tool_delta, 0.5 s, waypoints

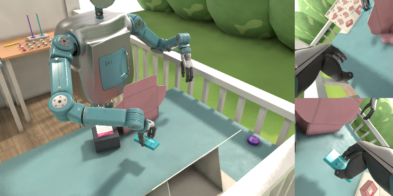R -17 766 826, 0 100 0, 53 0 85, 42, tips 15 17 124, 21 75 125, 4 74 125. L 211 687 1260, 0 100 0, -30 0 95, 46, tips 15 -16 124, 21 -77 125, 4 -77 125. Base. Camera 1628, -1 55 84, 100 2 0

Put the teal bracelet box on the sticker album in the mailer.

R550443447499500565485t501518497i500488498m500493498 L500500500500500500501t500499499i500500500m500500500 B500500500
